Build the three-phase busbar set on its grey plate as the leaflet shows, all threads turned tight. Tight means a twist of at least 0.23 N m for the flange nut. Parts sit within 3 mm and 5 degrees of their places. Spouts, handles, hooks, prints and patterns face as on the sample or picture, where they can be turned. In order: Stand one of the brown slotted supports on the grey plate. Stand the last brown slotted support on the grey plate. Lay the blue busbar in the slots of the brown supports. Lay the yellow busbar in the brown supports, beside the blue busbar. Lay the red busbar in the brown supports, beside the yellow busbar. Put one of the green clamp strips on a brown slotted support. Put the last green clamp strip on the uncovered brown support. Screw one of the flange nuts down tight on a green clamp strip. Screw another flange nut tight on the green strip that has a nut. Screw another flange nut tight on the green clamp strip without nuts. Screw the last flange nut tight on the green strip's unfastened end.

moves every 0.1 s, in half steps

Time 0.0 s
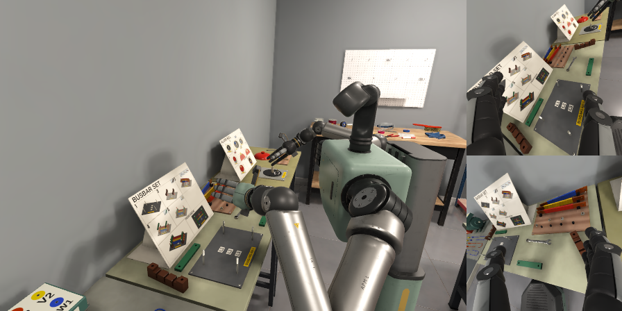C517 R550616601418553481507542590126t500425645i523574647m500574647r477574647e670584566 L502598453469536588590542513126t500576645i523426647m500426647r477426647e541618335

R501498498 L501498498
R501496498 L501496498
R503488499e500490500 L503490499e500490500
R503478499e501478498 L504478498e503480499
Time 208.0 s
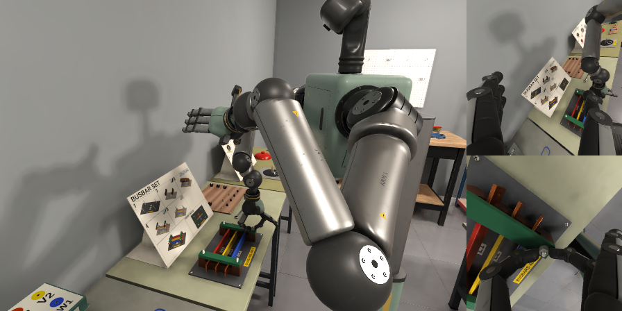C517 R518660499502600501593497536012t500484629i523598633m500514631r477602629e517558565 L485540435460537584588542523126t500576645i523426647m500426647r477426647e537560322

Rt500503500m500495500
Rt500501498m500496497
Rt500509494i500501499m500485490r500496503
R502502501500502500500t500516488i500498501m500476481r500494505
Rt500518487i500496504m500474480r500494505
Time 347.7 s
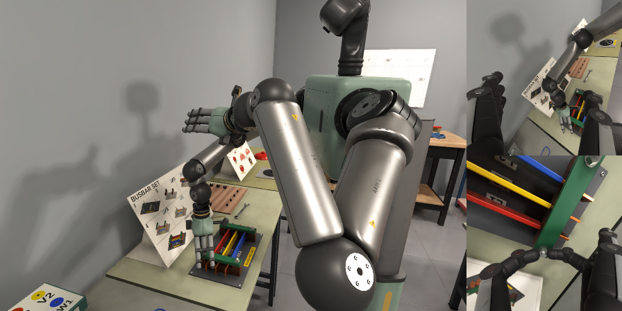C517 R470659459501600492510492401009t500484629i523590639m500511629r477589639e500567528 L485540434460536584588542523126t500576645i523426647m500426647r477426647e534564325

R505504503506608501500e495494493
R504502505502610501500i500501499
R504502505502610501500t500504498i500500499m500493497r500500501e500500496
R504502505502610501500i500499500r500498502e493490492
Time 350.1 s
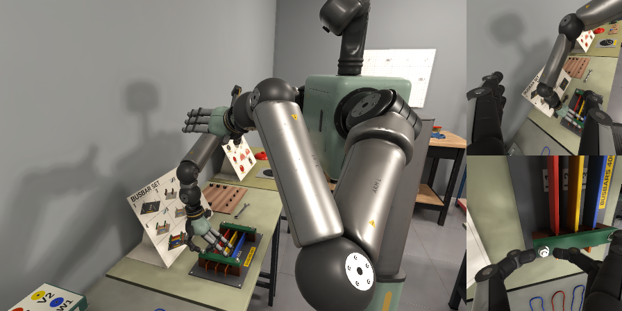C517 R471659459518598496596482477024t500479629i523603629m500520630r477603629e489546515 L485540434460536584588542523126t500576645i523426647m500426647r477426647e534563325

R502498501499400502500t500502500m500499500
R502498501498400508500t500505500m500495500
R503498502495404513500m500492500
R505498503493426512500m500496500e497490501
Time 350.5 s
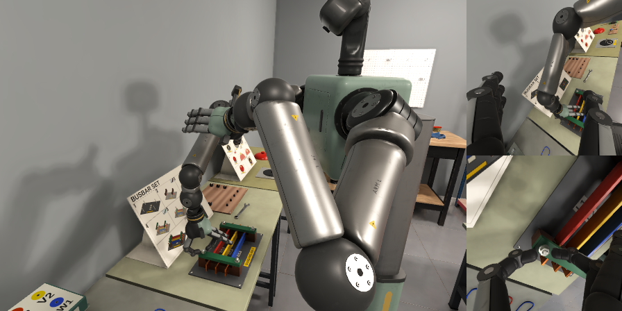C517 R471659459512599507586487548017t500482629i523603629m500517630r477603629e487538505 L485540434460536584588542523126t500576645i523426647m500426647r477426647e534563325

R504498505495454509500t500503500m500496500
R502500504498480503500t500503500m500496500
R502500501499494502500t500503500
Rt500504500
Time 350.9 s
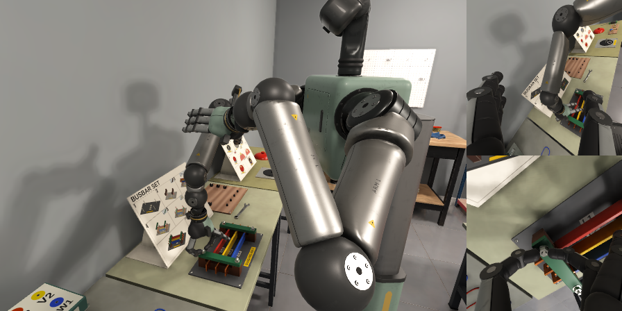C517 R471659460506600506574491566010t500485629i523603629m500513630r477603629e487538506 L485540434460536584588542523126t500576645i523426647m500426647r477426647e534564325

Rt500500499i500499501m500498499
R502500501500504500500t500501498i500496504m500495497r500496503
R501500503502516497500i500494505r500494505
R499498502503532495500t500502499i500494505m500494498r500494505
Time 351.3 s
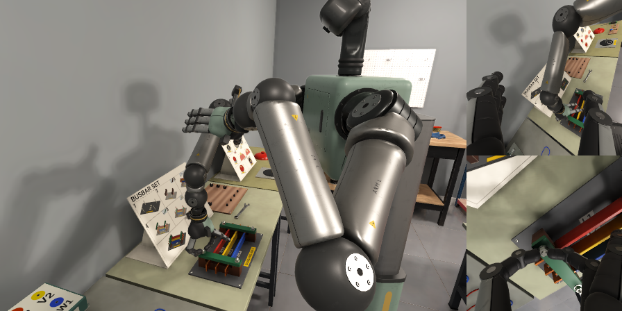C517 R471659460508599507578490562009t500485628i523600631m500512630r477600631e487538506 L485540434460536584588542523126t500576645i523426647m500426647r477426647e534564325

R500500500504562489500r500495504
R499500502505588487500i500496503r500495504
R499500502503598490500i500496503r500495503
R501502503501602494500
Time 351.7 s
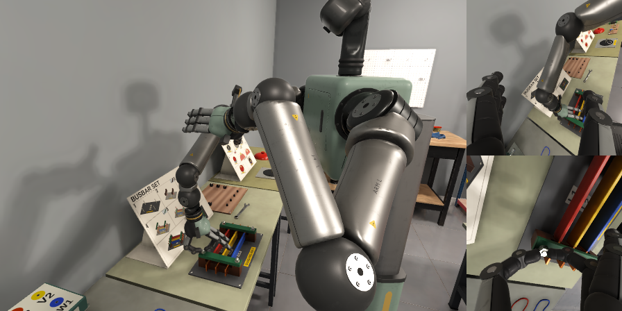C517 R471659459518598502598482510008t500486628i523595635m500512630r477594636e488545510 L485540434460536584588542523126t500576645i523426647m500426647r477426647e534564325

R501502503501602498500i500497502
R502502504502602501500
R502502504502602501500e517530558
R502504504503602502500
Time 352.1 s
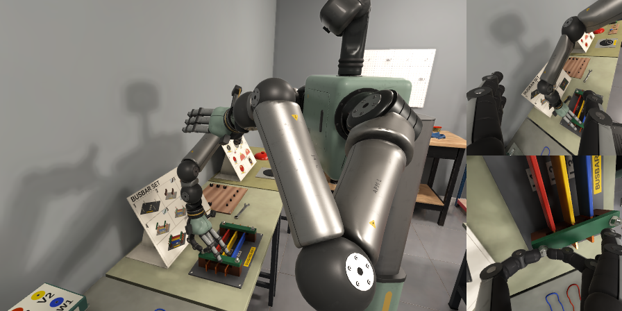C517 R471658459515598489578482441008t500486628i523592637m500511630r477592637e491551523 L485540434460536584588542523126t500576645i523426647m500426647r477426647e534564325

R502504504510602506500
R503502502516602509500
R503504502515604506500e509522501
R502504504512602503500
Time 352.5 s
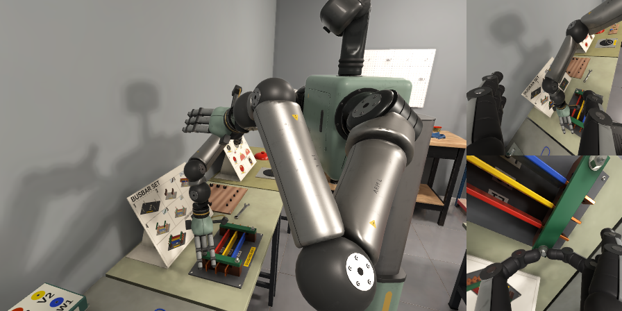C517 R470658459502600491516491402008t500485628i523592637m500511629r477592637e494557528 L485540434460536584588542523126t500576645i523426647m500426647r477426647e534564325

R504504505509602501500t500503499i500498501m500495498r500498502
R504504505505602499500i500496502m500494498r500497502
R504504505503604499500t500504498i500495503m500493497r500496503
R506504506502602501500t500505498i500495503r500494504
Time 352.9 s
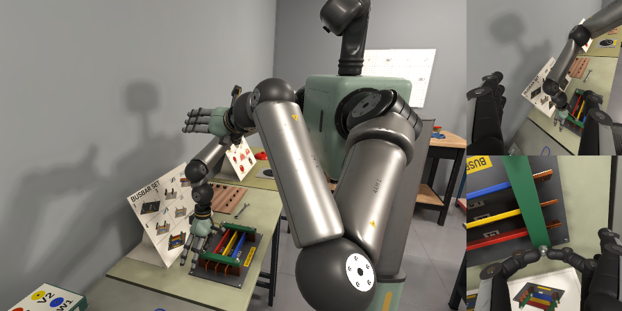C517 R470658459497600495444494417008t500485628i523589639m500511629r477589639e497563527 L485540434460536584588542523126t500576645i523426647m500426647r477426647e534564325

R507504504502602501500i500495503m500492497r500494503e512524495
R507504504500602500500t500506497i500494503m500491496r500494503e500506488
R507504504500602500500i500494503m500490495r500495503e498504487
R507504504503596499500t500504498i500497502m500492497
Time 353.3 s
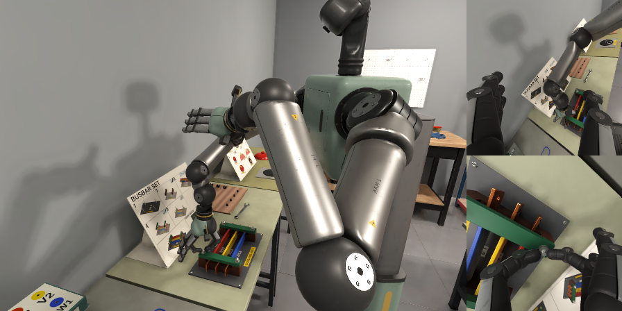C517 R470658460494600498403493478007t500486628i523582643m500511629r477583643e498565526 L485540434460536584588542523126t500576645i523426647m500426647r477426647e534564325

R507504504503576499500t500501499i500501499m500497499r500501500
R507504504500546500500t500499500i500504498m500500501r500502498
R507502504500508500500m500501500
R505502503500476500500t500498500r500502499
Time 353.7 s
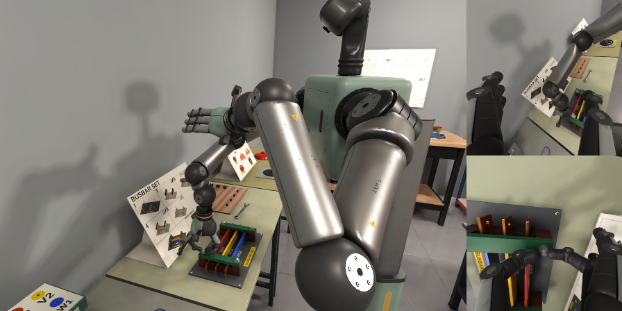C517 R470659460494600501401494513009t500485628i523584642m500512629r477583642e499568525 L485540434460536584588542523126t500576645i523426647m500426647r477426647e534564325

R503500502500440500500t500498500m500501500
R503500502498414499500t500496500m500503500
R502498501498402499500t500495500i500506497m500506500r500506497e489474507
R502500501498400499500t500495501i500511493m500507501r500511493
